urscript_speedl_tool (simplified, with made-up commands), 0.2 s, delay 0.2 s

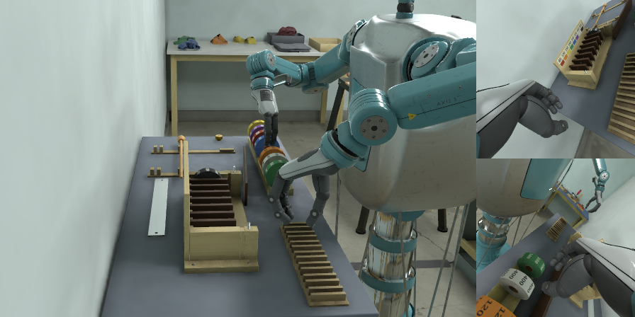R 98 453 1450, 0 100 0, 9 0 -100, 35, tips 15 22 125, 24 72 126, 6 72 126. L 116 397 824, 0 100 1, 91 0 -41, 24, tips 15 -27 124, 24 -66 125, 6 -67 126. Base. Camera 601, 1 34 94, 100 -3 0

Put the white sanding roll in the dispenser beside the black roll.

right: speedl(in_tool([0.010, -0.012, 0.058, 0.00, -0.03, -0.03]), a=5)
right: rq_move(160)
right: set_thumb([0.000, 0.000, 0.000])
right: set_index([0.000, 0.000, 0.000])
right: set_middle([0.000, 0.000, 0.000])
left: speedl(in_tool([0.000, 0.000, 0.000, 0.00, 0.00, 0.00]), a=5)
left: rq_move(191)
left: set_thumb([0.000, 0.000, 0.000])
left: set_index([0.000, 0.000, 0.000])
left: set_middle([0.000, 0.000, 0.000])
set_base([0.000, 0.000, 0.00])
